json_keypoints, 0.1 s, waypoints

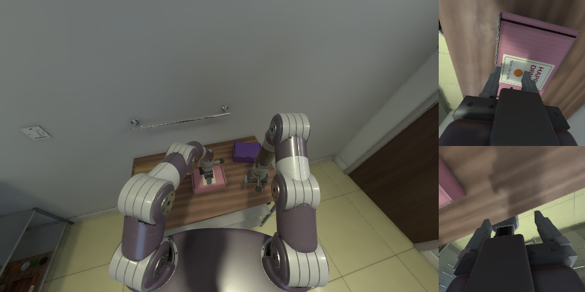R 412 -193 140, 1 0 -100, 0 -100 0, 94. L 480 66 96, -1 0 -100, 98 22 -1, 47. Base. Head 0 48. Camera 22 -1 904, 67 0 -74, 0 -100 0
{"right": {"points": [411.4, -193.3, 260.3, 411.9, -136.2, 140.3, 412.3, -250.2, 140.2]}, "left": {"points": [481.0, 66.4, 216.3, 512.5, 73.6, 96.0, 446.9, 59.0, 96.6]}, "base": [0.0, 0.0, 0.000], "head": [0.001, 0.839]}

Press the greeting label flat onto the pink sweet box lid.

{"right": {"points": [412.0, -192.5, 260.2, 412.1, -135.6, 140.1, 413.0, -249.6, 140.2]}, "left": {"points": [491.3, 69.6, 202.4, 526.0, 77.3, 82.9, 460.5, 62.6, 81.8]}, "base": [0.0, -0.3, 0.000], "head": [0.012, 0.838]}
